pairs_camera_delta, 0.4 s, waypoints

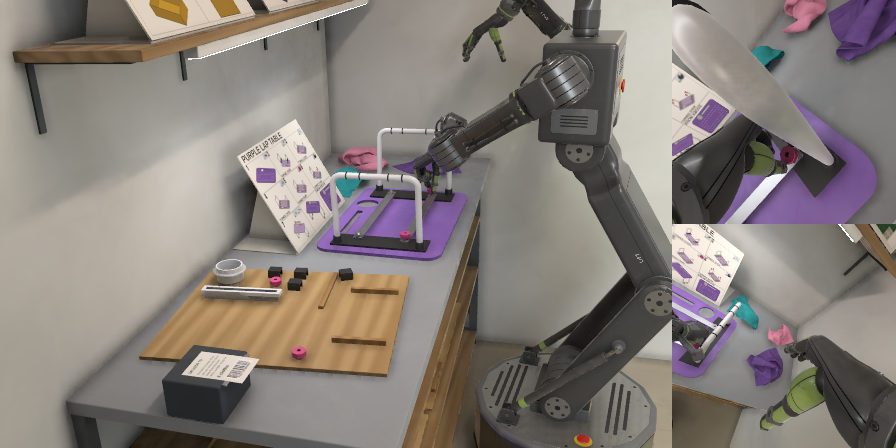R 464 -518 2171, 6 93 36, -90 -11 42, 96, tips 15 -12 123, 21 106 124, 4 106 125, -13 107 122, -28 104 102. L 296 -112 2153, 15 94 30, 81 5 -58, 4, tips -1 -34 125, 30 -62 126, 7 -44 69, -10 -42 62, -22 -41 55. Base. Camera 742, -5 -93 -36

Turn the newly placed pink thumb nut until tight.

R: position x=+0 y=+0 z=+0 rotation rx=+0.0 ry=+0.0 rz=-0.1 thumb thumb_x=+0 thumb_y=+0 thumb_z=+0 index index_x=+0 index_y=+0 index_z=+0 ring ring_x=+0 ring_y=+0 ring_z=+0 | L: position x=+0 y=+1 z=+0 rotation rx=+0.0 ry=+0.1 rz=+0.0 grip=+12 thumb thumb_x=+9 thumb_y=+10 thumb_z=-1 index index_x=-10 index_y=-8 index_z=-1 middle middle_x=+0 middle_y=+0 middle_z=-1 ring ring_x=+0 ring_y=+0 ring_z=+0 little little_x=+0 little_y=+0 little_z=+0 | base forward=+0 left=+0 turn_left=+0.0
